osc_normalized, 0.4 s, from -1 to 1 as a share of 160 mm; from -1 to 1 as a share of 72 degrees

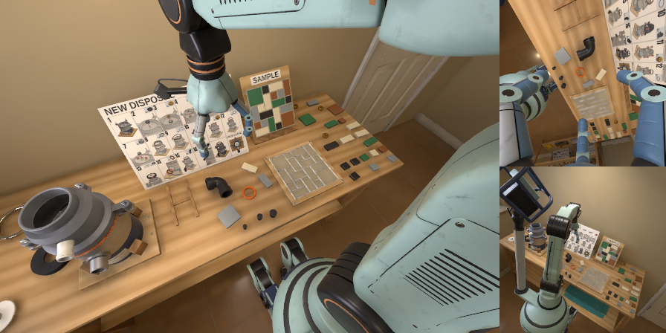R 356 113 308, 0 1 -100, 65 -76 -1, 111, tips 0 -63 147, 55 32 147, -55 32 147. Base. Camera 42 181 637, 50 -23 -83, -42 -91 0

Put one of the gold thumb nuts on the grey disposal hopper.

[0.094, -0.614, -0.243, 0.000, 0.000, 0.000, -0.56, 0.000, 0.000, 0.000, 0.000, 0.000, 0.000, 0.000, 0.000, 0.000, 0.000, 0.000, 0.000]
